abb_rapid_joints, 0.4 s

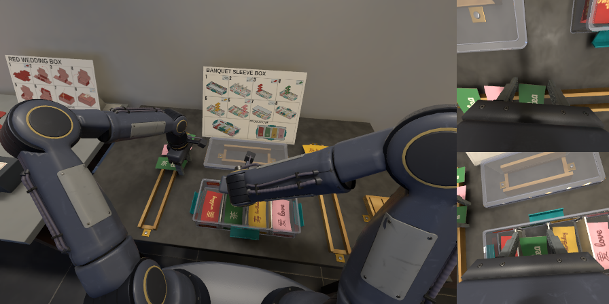R joints -31 35 17 123 -79 41 114, 392 26 75, 50 7 -87, -6 -99 -12, 58. L joints 22 39 28 95 -45 59 -70, 496 243 28, 0 0 -100, -99 14 0, 63. Torso joints 444. Base. Camera 50 12 655, 65 9 -76, 13 -99 0
T_ROB_R: MoveAbsJ [-31.4,34.5,16.7,122.6,-78.7,40.9,114.1], vmax, fine, tool0;
T_ROB_R: g_MoveTo 57.6;
T_ROB_L: MoveAbsJ [22.4,39.1,28.4,95.1,-45.3,58.7,-70.0], vmax, fine, tool0;
T_ROB_L: g_MoveTo 62.7;
Set_torso [444.0];
Set_base [0.0,0.0,0.0];

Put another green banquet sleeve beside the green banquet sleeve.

T_ROB_R: MoveAbsJ [-31.8,34.9,16.1,123.2,-80.6,40.6,115.9], vmax, fine, tool0;
T_ROB_R: g_MoveTo 67.6;
T_ROB_L: MoveAbsJ [22.4,39.2,28.4,95.2,-45.3,58.6,-69.9], vmax, fine, tool0;
T_ROB_L: g_MoveTo 54.7;
Set_base [0.1,0.1,0.0];
